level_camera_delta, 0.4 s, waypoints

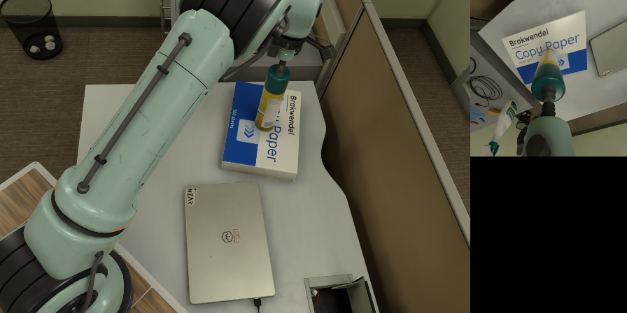R 176 648 626, 0 100 0, -17 0 -99, 0. Camera 921, 9 86 50, 99 -10 0

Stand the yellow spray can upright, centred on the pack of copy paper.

R500504500500500500540
